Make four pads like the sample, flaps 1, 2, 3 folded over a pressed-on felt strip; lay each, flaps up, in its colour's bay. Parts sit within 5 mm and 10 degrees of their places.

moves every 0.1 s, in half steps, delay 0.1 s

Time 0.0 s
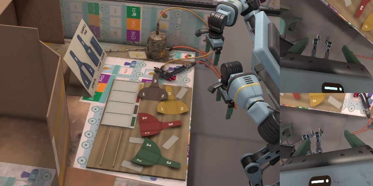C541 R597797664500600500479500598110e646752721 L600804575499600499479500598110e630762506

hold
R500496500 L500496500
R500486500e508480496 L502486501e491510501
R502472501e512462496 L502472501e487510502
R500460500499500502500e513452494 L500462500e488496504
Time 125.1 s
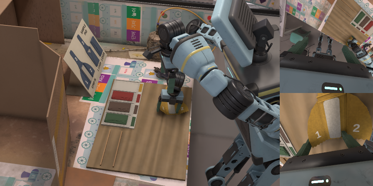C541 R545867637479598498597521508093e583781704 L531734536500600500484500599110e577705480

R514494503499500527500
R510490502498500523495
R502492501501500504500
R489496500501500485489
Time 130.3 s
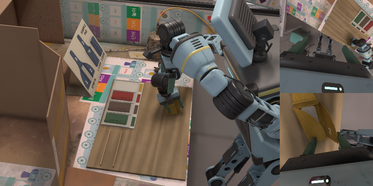C541 R556864637545589504589455507051e580798694 L531734536500600500484500599110e577705480

R487514502499500497486
R491514501
R494510500501500498493
R491512501
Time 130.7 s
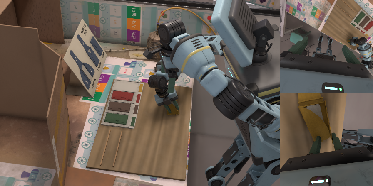C541 R554865637546589504588454507029e578799693 L531734536499600500484500599110e577705480

R492508499499500502495
R492500499499500515500
R492492499497500531504
R485494499497500537500
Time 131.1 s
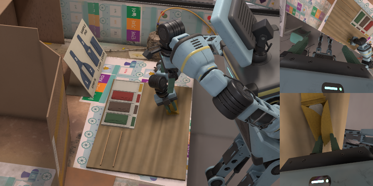C541 R552865637536593503593464507027e580797695 L531734536500600500484500599110e577705480

R479502499496500539515
R477508498496500539500
R480508497497500537513
R486510497499500527500
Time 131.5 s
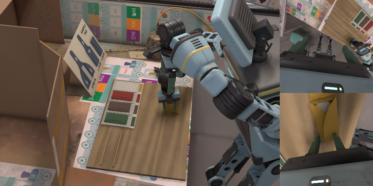C541 R548866637508600501599492508054e585793700 L531734536499600500484500599110e577705480

R494510500498500516500
R497492503
R503470510
R511464529496500501500
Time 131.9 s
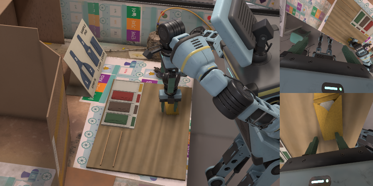C541 R547864638500600500600500508054e587790702 L531734536499600500484500599110e577705480

R518470551494500500500
R520480556492500499500
R518490551494500500500
R513498539494500498500
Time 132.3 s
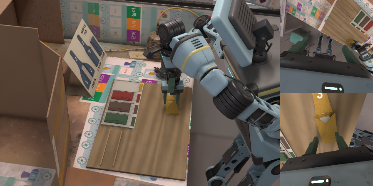C541 R550860648500600495600500508054e592779708 L531734536499600500484500599110e577705480

R509500527496500499500
R505502515
R502502505
hold
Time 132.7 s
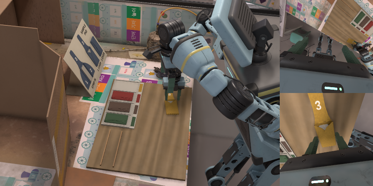C541 R552860653501600493600500508054e596770711 L531734536499600500484500599110e577705480

hold
R498492518498500499500
R496488541496502501500
R493492566494502500500
R493498583494502500500
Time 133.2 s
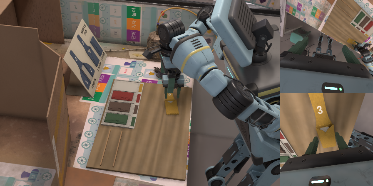C541 R551858659501600491600500507054e598762712 L531734536499600500484500599110e577705480

R492506591496502501500
R491516588496502501500
R494530570496500501500
R495540547496500501500
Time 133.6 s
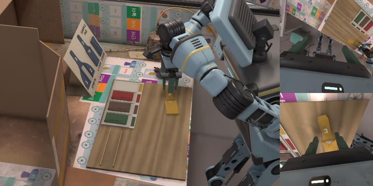C541 R550861677501599487600500506054e600755713 L531734536499600500484500599110e577705480

R498540523
R500532506
R502518501
hold
